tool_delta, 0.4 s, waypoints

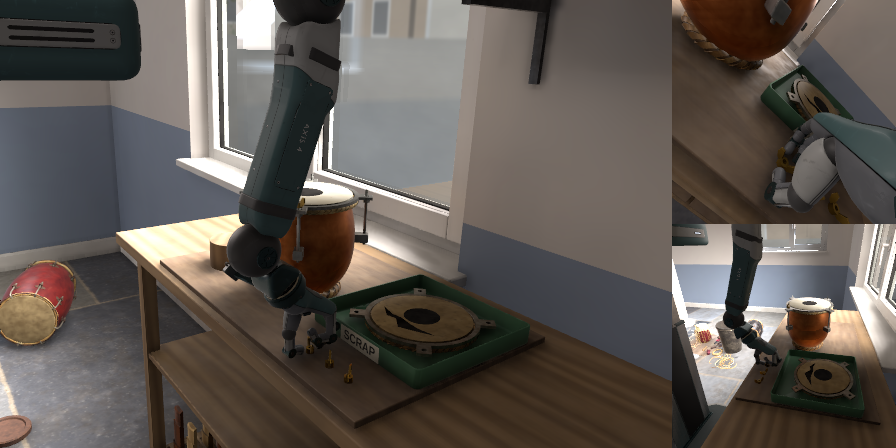R -24 484 838, 0 100 0, 80 0 60, 13, tips 18 27 106, 18 67 108, 7 43 74. Camera 1274, 1 30 96, 100 -4 0

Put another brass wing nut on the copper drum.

R500500500500500500491t500505500i500491500m500500500
